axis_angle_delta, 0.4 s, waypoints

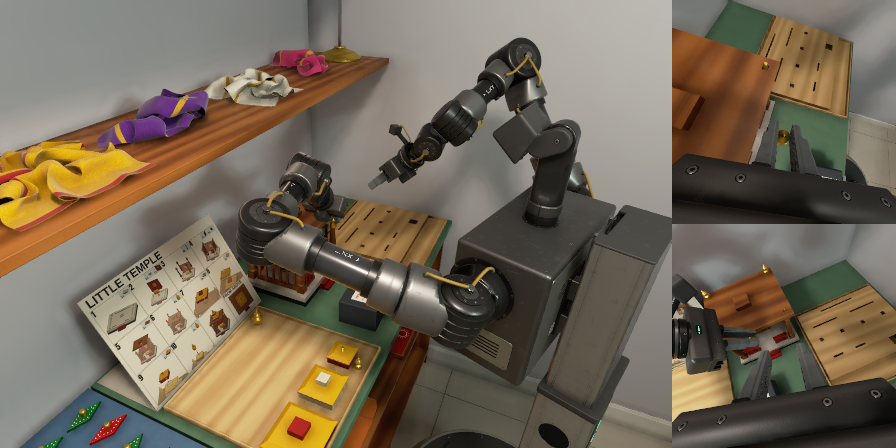R 505 -46 349, 70 8 -71, 11 -99 0, 34. L 584 45 242, 25 -59 -77, -92 -39 0, 16. Base. Camera -200 847 884, 60 -62 -51, -72 -69 0

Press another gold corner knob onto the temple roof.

right position: 0.0 0.0 0.0
left position: 6.6 -6.7 2.4; rotation: 0.00 -0.03 1.00 8.8; gripper: 0.0
base: 0.0 0.0 0.0
